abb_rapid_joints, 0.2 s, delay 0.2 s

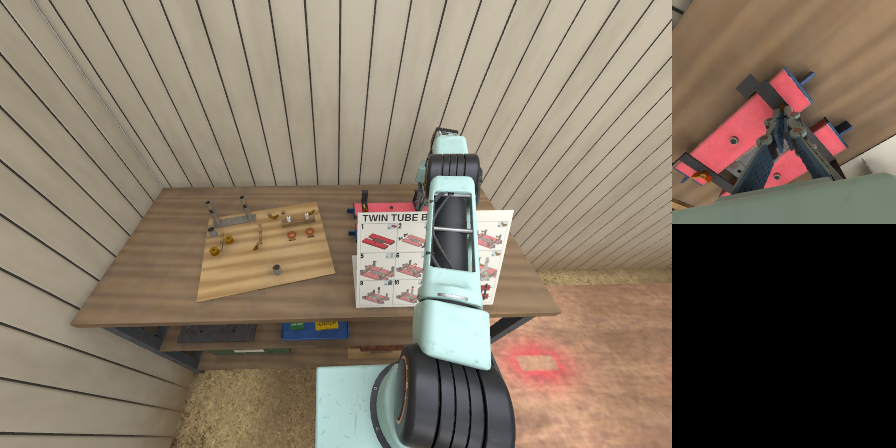R joints 15 74 -11 38 12 69 3, 684 -226 57, 0 0 -100, -44 -90 0, 3. Torso joints 445. Base. Head -2 48. Camera -2 132 729, 66 -2 -75, -3 -100 0
MoveAbsJ [15.5,74.2,-11.2,38.1,11.6,68.6,3.1], vmax, fine, tool0;
g_MoveTo 3.0;
Set_torso [444.5];
Set_base [0.0,0.0,0.0];
Set_head [-1.9,48.4];

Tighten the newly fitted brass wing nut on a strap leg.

MoveAbsJ [13.4,74.7,-18.1,38.2,19.0,69.0,51.6], vmax, fine, tool0;
g_MoveTo 0.0;
Set_base [0.1,-0.1,0.0];
